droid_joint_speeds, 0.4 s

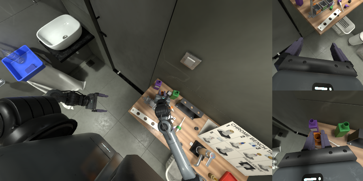R joints 21 21 -66 98 14 -49 -145, 497 40 1090, 70 34 -63, 43 -90 0, 24. L joints -65 20 33 131 -57 -5 -172, 166 292 1102, 47 -52 -71, -76 -65 -3, 94. Torso joints 711. Base. Camera 199 34 1816, 24 21 -95, 66 -76 0

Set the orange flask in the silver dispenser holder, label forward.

[0.28, -0.18, -1.00, 0.01, 1.65, -0.44, -0.32, 0.82, 0.00, 0.00, 0.00, 0.00, 0.00, 0.00, 0.00, 0.00, -0.001, 0.000, 0.000, 0.000]
